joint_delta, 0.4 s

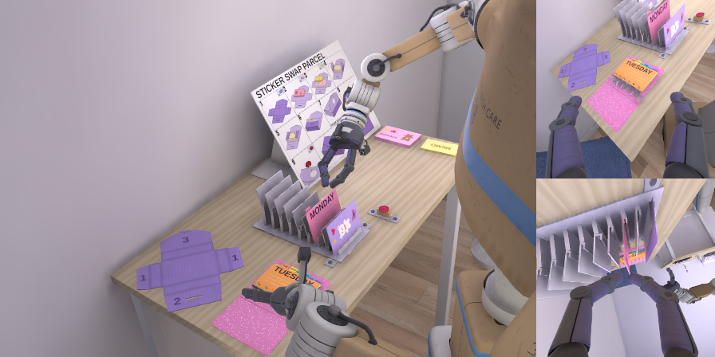R joints -3 68 -22 91 -41 28 -41, 336 -345 121, 36 74 -57, -74 60 31, 7, tips 0 -12 146, 0 12 146. L joints 26 21 -38 91 -53 -21 108, 406 16 121, 27 -75 -60, -96 -18 -21, 126, tips 0 75 146, 0 -74 147. Torso joints 609. Base. Camera 293 706 820, 15 -83 -54, -99 -11 -10

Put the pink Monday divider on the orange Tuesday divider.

R620458403446430472387499t500501500i500500500 L499500500501500500500500 B500500500
